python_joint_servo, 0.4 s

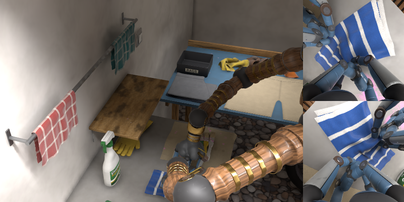R joints 42 50 -104 113 49 -74 75, 528 49 930, 9 35 -93, 100 -3 9, 11, tips 0 -2 173, -26 0 112, 0 29 182, 16 0 145. L joints 51 88 -131 118 68 -36 74, 529 163 927, 7 -34 -94, -100 -2 -6, 8, tips 0 2 172, -27 0 110, 3 -26 179, 12 0 139. Torso joints 505. Base. Camera 279 1205 2206, 26 -76 -59, -95 -32 -1
right.servo_j([0.739, 0.878, -1.816, 1.976, 0.851, -1.285, 1.308])
right.gripper.move(0.011)
right.move_thumb(0.000, -0.002, 0.173)
right.move_index(-0.026, 0.000, 0.112)
right.move_middle(0.000, 0.029, 0.182)
right.move_ring(0.016, 0.000, 0.145)
left.servo_j([0.895, 1.533, -2.283, 2.057, 1.186, -0.624, 1.290])
left.gripper.move(0.008)
left.move_thumb(0.000, 0.002, 0.172)
left.move_index(-0.027, 0.000, 0.110)
left.move_middle(0.003, -0.026, 0.179)
left.move_ring(0.012, 0.000, 0.139)
torso.move(0.505)
base.move(0.000, 0.000, 0.000)

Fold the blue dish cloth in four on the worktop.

right.servo_j([0.733, 0.875, -1.814, 1.959, 0.869, -1.285, 1.300])
right.gripper.move(0.004)
right.move_index(-0.026, 0.000, 0.114)
right.move_middle(-0.006, 0.021, 0.183)
right.move_ring(0.016, 0.000, 0.151)
left.servo_j([0.889, 1.532, -2.287, 2.050, 1.203, -0.623, 1.280])
left.move_thumb(0.000, 0.001, 0.172)
left.move_index(-0.026, 0.000, 0.114)
left.move_middle(0.000, -0.026, 0.180)
left.move_ring(0.018, 0.000, 0.129)
